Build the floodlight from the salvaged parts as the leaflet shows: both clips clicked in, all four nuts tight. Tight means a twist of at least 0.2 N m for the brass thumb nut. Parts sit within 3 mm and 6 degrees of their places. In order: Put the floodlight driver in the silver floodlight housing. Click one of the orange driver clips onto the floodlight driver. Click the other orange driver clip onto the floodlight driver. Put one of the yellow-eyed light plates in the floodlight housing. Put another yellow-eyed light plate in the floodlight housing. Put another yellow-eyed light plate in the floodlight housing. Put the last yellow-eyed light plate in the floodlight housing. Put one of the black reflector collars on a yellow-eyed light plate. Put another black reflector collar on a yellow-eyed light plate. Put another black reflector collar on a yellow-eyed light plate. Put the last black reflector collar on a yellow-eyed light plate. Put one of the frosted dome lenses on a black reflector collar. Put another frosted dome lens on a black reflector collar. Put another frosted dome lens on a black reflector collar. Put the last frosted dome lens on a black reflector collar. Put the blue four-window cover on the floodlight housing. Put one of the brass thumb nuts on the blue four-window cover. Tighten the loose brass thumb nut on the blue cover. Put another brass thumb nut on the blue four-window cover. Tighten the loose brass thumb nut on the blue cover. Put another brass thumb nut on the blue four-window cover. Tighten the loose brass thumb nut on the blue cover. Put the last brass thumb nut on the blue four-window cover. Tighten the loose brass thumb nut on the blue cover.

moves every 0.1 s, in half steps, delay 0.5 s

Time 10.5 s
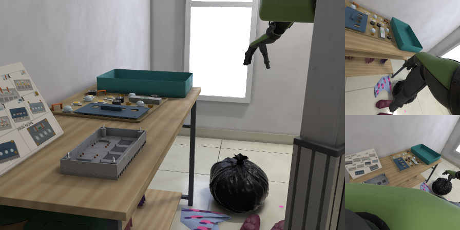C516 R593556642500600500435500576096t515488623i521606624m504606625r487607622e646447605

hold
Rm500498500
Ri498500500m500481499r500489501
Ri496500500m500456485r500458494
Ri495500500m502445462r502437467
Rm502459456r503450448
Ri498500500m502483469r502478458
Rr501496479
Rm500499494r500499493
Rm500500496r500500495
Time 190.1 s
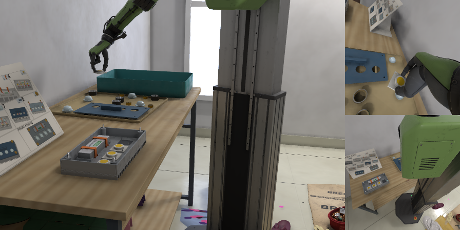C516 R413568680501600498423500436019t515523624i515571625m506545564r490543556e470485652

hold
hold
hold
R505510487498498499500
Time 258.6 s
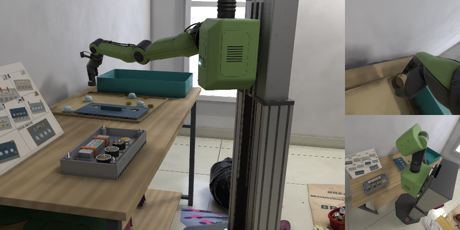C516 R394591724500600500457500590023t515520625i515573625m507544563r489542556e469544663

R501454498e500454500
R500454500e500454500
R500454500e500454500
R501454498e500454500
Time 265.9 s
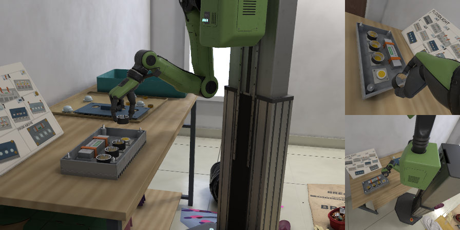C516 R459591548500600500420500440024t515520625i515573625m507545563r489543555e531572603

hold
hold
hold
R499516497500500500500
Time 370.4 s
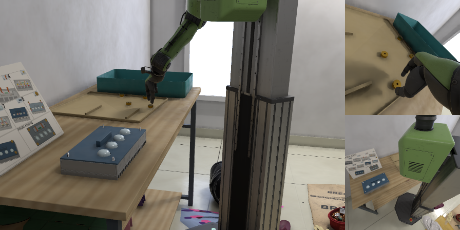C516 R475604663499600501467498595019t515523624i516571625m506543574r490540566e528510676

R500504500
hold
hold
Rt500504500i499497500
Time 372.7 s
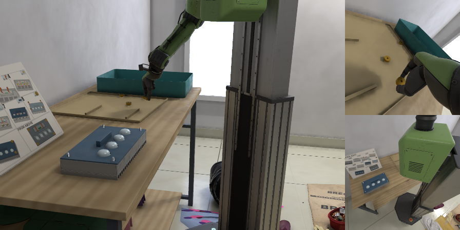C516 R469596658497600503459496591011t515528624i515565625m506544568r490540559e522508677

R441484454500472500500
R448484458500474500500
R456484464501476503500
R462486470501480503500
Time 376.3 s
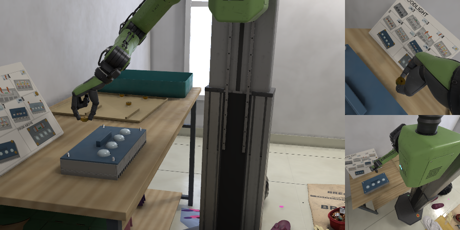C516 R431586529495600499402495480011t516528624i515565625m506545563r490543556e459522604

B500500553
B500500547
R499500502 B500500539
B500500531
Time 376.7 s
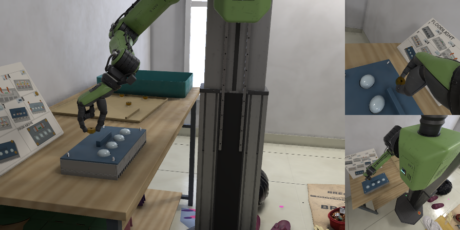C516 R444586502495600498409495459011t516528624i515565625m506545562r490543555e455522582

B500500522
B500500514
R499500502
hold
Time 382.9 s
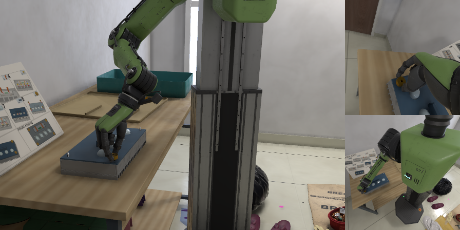C516 R460596481500600500419500441003t502534625i528559625m506545569r490542562e459526564

Rt510509498i494493498
Rt509510497
Rt504500500i497501500
Rt503497499i499503500
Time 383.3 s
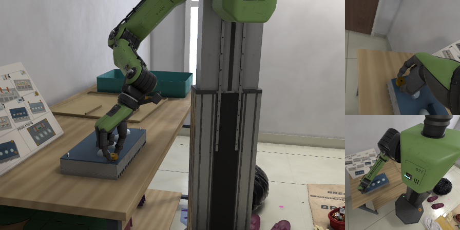C516 R460596481500600500419500441008t507530624i523562625m506545569r490542562e459526564

Rt502496500i499505500
Rt499497500i502504500
Rt492500500i508501500
Rt486504500i513496500
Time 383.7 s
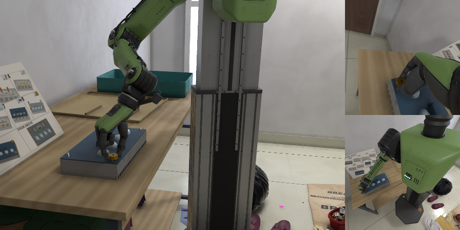C516 R460596481500600500419500441012t513528625i516565625m506545569r490542562e459526564

Rt485507500i514493500
Rt491508499i508493499
Rt500509499i501492499
Rt506510499i495490498
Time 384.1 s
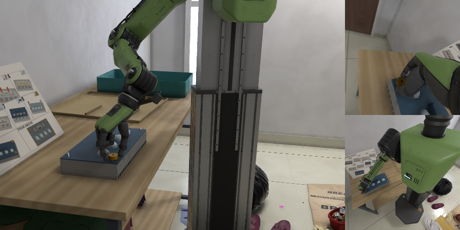C516 R461596481500600500419500441018t512524624i518569626m506545569r490542562e459526564

Rt508510499i494490498
Rt509506500i495494498
hold
Rt510505499i495495497
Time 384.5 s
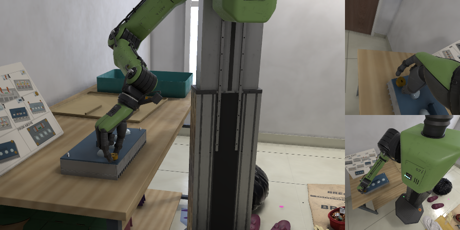C516 R461596481500600500419500441005t499533624i531561625m506545569r490542562e459526564

Rt510506498i494495497
Rt511506498i493494497
Rt511507498i493494498
Rt511508498i495493498
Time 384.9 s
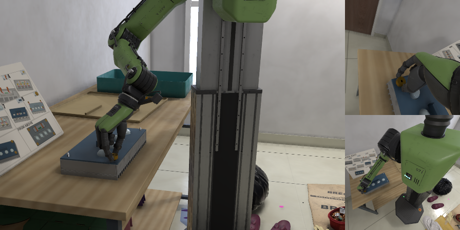C516 R461596481500600500419500441004t501533624i528559625m506545569r490542562e459526564

Rt510510497i496492497
Rt508510497i498491497
Rt503499500i498502500
Rt501496500i499505500
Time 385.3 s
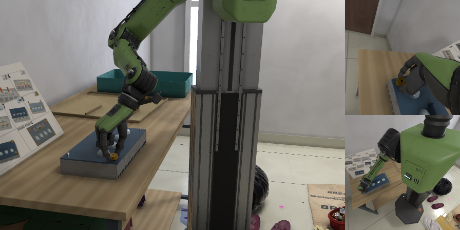C516 R460596481500600500419500441010t508529624i521563625m506545569r490542562e459526564

Rt500496500i500505500
Rt495498500i505503500
R500502500t488502499i511498500
Rt485506500i514494500
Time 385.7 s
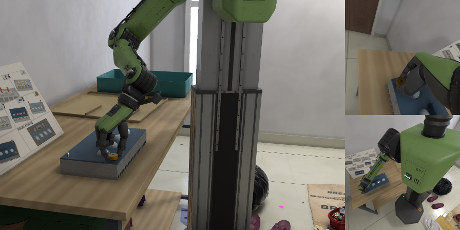C516 R460596481500600500419500441012t514528624i516565625m506545569r490542562e459526564

Rt489508500i511492500
Rt496508500i504492500
Rt504510499i497491498
Rt508510499i494490498
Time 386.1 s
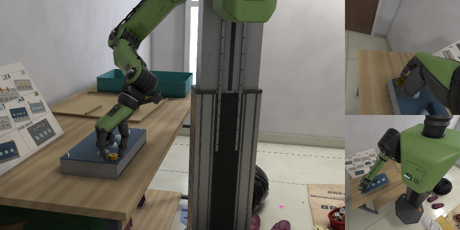C516 R461596481500600500419500441017t509525624i521569625m506545569r490542562e459526564

Rt509507500i495493498
Ri496494498
Rt509506499i495494498
Rt510506498i495495497
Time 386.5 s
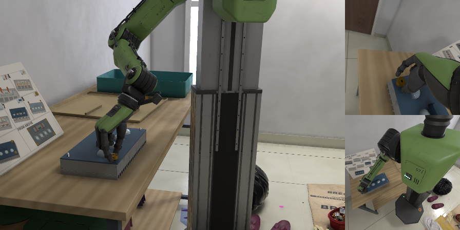C516 R460596481500600500419500441003t500533624i530559625m506545569r490542562e459526564

Rt511506498i494495497
Rt512507498i494494497
Rt512508498i494493498
Rt511509497i494493497
Rt509510497
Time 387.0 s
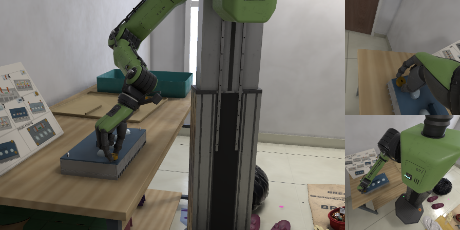C516 R461596481500600500419500441005t502533624i527560625m506545569r490542562e459526564

Rt504500500i497501500
Rt502497499i499504500
Rt501496499i499505500
Rt497497500i503504500
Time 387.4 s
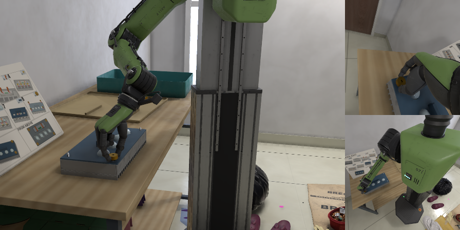C516 R460596481500600500419500441011t510529625i520564625m506545569r490542562e459526564

Rt490500500i509500500
Rt486505500i514496500
Rt486508500i513493500
Rt493509500i507492500
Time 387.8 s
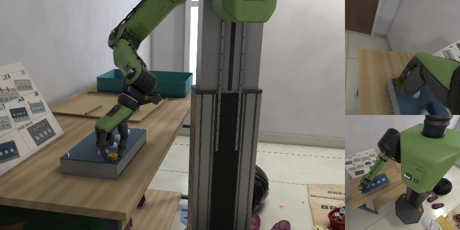C516 R460596481500600500419500441015t515526624i516567625m506545569r490542562e459526564

Rt501509500i499491499
Rt507511499i494490498
Rt508510499i494490498
Rt509506499i496494498
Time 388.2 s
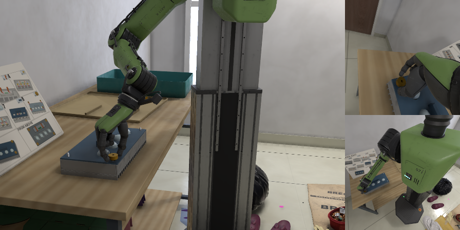C516 R460596481500600500419500441014t503527624i527567625m506545569r490542562e459526564

Ri496494498
Rt510505499i495495497
Rt511506498i494495497
Rt511506498i493495497
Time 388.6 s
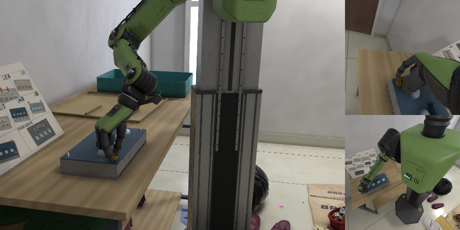C516 R461596481500600500419500441002t500534624i529559625m506545569r490542562e459526564

Rt512507498i493494498
Rt511509498i494493498
Rt510510498i495492498
Rt508511497
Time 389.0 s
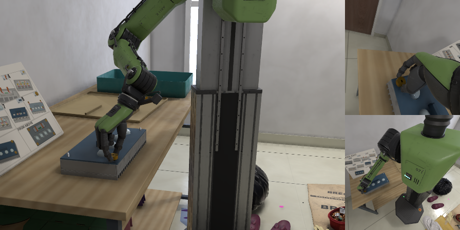C516 R460596481500600500419500441006t504531624i525561625m506545569r490542562e459526564

Rt503498500i499503500
Rt501496500i500505500
Rt499496500i502505500
Rt493499500i507502500
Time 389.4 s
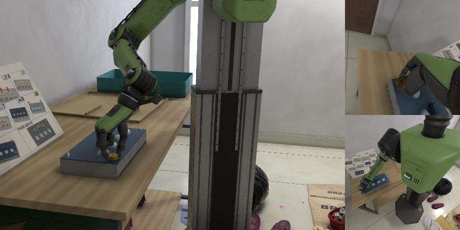C516 R460596481500600500419500441011t513528625i517564626m506545569r490542562e459526564

Rt487503500i512497500
Rt485507500i514493500
Rt490508499i509492499
Rt498509499i502492499
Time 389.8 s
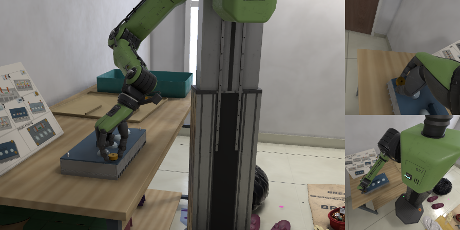C516 R460596481500600500419500441017t515525625i516569625m506545569r490542562e459526564

Rt505510499i496491498
Rt508510499i494490498
Rt509507500i495494499
Ri496494498
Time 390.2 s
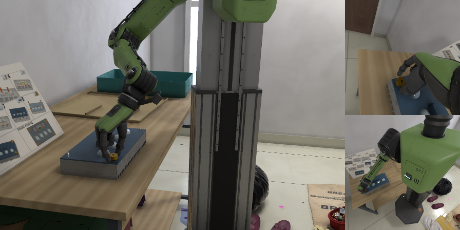C516 R460596481500600500419500441009t499530625i531563625m506545569r490542562e459526564

Rt509506499i495494498
Rt510506498i494495497
Rt512506498i494495497
Rt512507498i494494497
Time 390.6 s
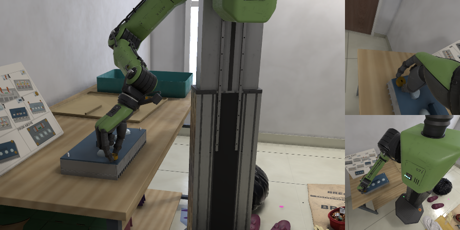C516 R461596481500600500419500441003t501534624i528559625m506545569r490542562e459526564

Rt512508497i494493497
Rt511509497i495492497
hold
Rt503500500i498502500
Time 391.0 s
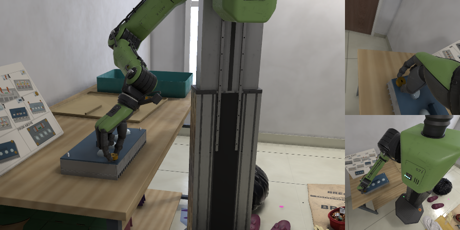C516 R460596481500600500419500441008t505530624i524562625m506545569r490542562e459526564

Rt501497500i498505500
Rt500496500i499505500
Rt496498500i504503500
Rt490501500i511499500
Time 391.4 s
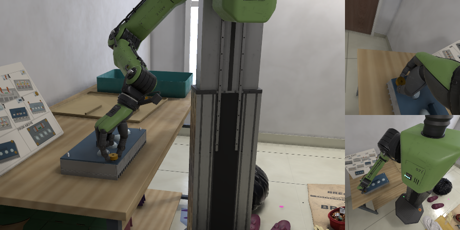C516 R460596481500600500419500441012t514528624i516564625m506545569r490542562e459526564

Rt485506500i514495500
Rt487508500i512493500
Rt494508500i505492500
Rt503509499i498491499
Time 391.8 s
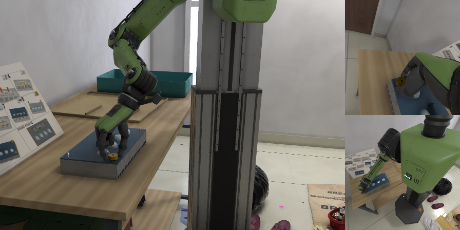C516 R460596480500600500419500441018t514524624i516569625m506545569r490542562e459526564

Rt508511499i494489498
Rt510507499i495493498
Ri496494498
Rt509506499i496494498
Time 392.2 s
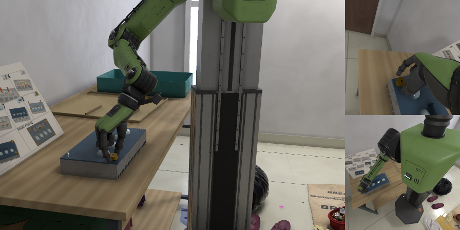C516 R460596481500600500419500441007t498531625i531562625m506545569r490542562e459526564

Rt510506499i495495498
Rt511506498i494495497
Rt512506498i493495497
Rt512508497i494494497
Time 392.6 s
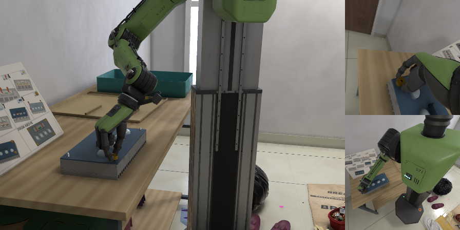C516 R460596481500600500419500441003t502534624i528559625m506545569r490542562e459526564

Rt511509497i494493497
Rt510510497
Rt505500500i497501500
Rt502498500i498503500
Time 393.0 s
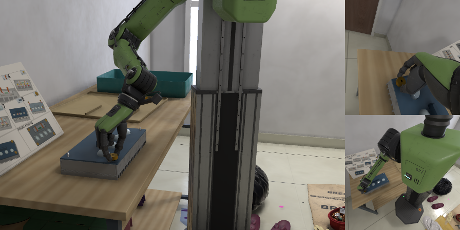C516 R460596481500600500419500441009t506530624i523562625m506545569r490542562e459526564

Rt501496500i499505500
Rt498497500i502504500
Rt492500500i508501500
Rt486504500i513496500
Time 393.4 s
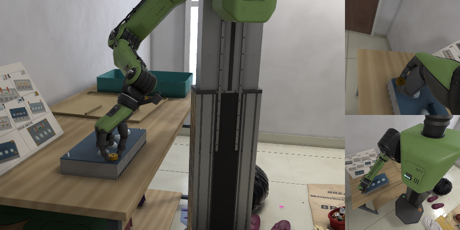C516 R460596481500600500419500441012t514527624i516565625m506545569r490542562e459526564

Rt486508500i514493500
Rt491508500i508493500
Rt500509499i501492499
Rt506510499i495490498
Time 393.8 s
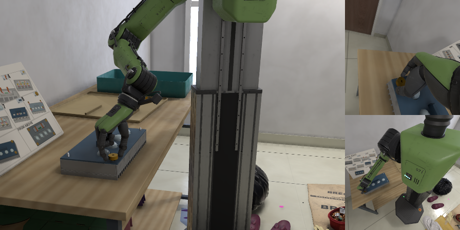C516 R460596480500600500419500441018t512524624i518569625m506545569r490542562e459526564

Rt509510499i494490498
Rt509506500i496494499
Ri496494498
Rt510505499i495495498
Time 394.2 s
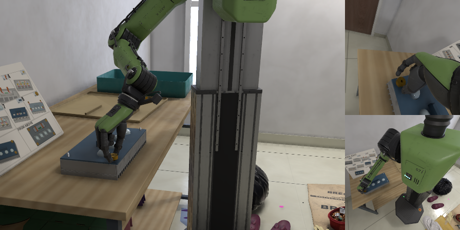C516 R460596481500600500419500441005t499533624i531561625m506545569r490542562e459526564

Rt511505498i494495497
Rt511506498i493495497
Rt511507498i493494497
Rt511509498i494493498
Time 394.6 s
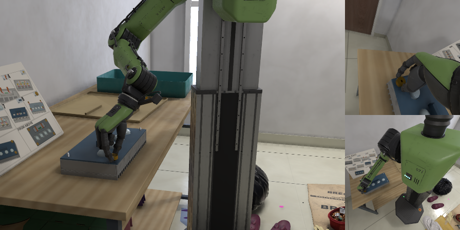C516 R460596481500600500419500441003t502534624i528559625m506545569r490542562e459526564

Rt510510497i495492497
Rt509511497i497491498
Rt504499500i498502500
Rt502496500i500505500
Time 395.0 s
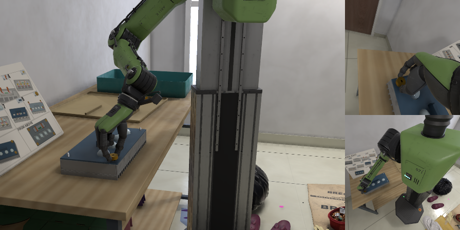C516 R460596481500600500419500441010t507529624i521563625m506545569r490542562e459526564

Rt500496500i501505500
Rt495498499i506503500
Rt488502500i511498500
Rt485507500i514494500
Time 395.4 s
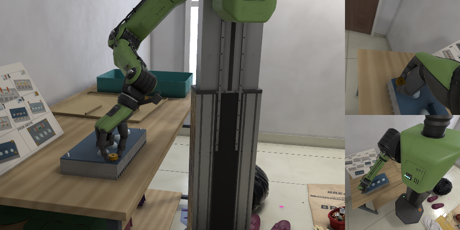C516 R460596481500600500419500441012t514527625i515565626m506545569r490542562e459526564

Rt489509500i511492500
Rt496509499i504492499
Rt504510499i497491498
Rt508510499i494490497
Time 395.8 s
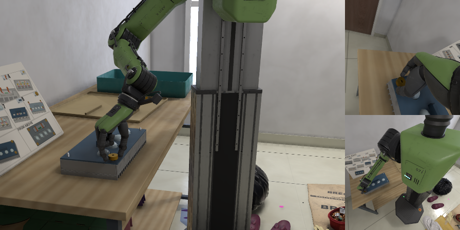C516 R460596481500600500419500441017t509524624i521569626m506545569r490542562e459526564

Rt509507500
Rt509506500i496494499
Rt509505499i495495498
Rt510505499i494495498
